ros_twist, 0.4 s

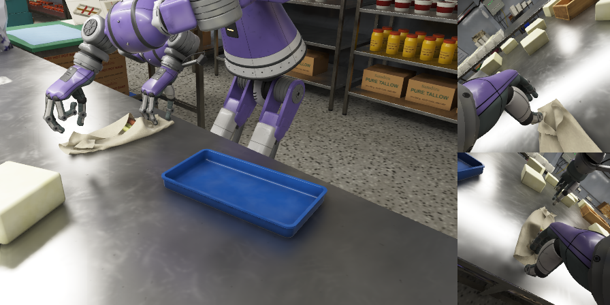R 325 12 15, 1 1 -100, 100 -1 1, 33, tips 15 22 124, 23 71 125, 6 70 125, -10 40 66. L 582 12 73, 0 0 -100, -100 2 0, 35, tips 15 -22 124, 23 -71 125, 6 -72 125, -10 -40 66. Base. Camera 944 931 466, -62 -64 -46, -72 69 0

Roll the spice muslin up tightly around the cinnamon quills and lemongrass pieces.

right_twist: {linear: {x: 0.015, y: 0.000, z: 0.001}, angular: {x: 0.00, y: 0.00, z: 0.00}}
right_gripper: {position: 0.021}
right_thumb: {thumb_x: 0.000, thumb_y: 0.010, thumb_z: 0.000}
right_index: {index_x: 0.000, index_y: -0.012, index_z: -0.001}
right_middle: {middle_x: 0.000, middle_y: -0.013, middle_z: -0.001}
right_ring: {ring_x: 0.000, ring_y: 0.000, ring_z: 0.000}
left_twist: {linear: {x: 0.000, y: 0.000, z: 0.000}, angular: {x: 0.00, y: 0.00, z: 0.00}}
left_gripper: {position: 0.035}
left_thumb: {thumb_x: 0.000, thumb_y: 0.000, thumb_z: 0.000}
left_index: {index_x: 0.000, index_y: 0.000, index_z: 0.000}
left_middle: {middle_x: 0.000, middle_y: 0.000, middle_z: 0.000}
left_ring: {ring_x: 0.000, ring_y: 0.000, ring_z: 0.000}
cmd_vel: {linear: {x: 0.000, y: 0.000}, angular: {z: 0.000}}
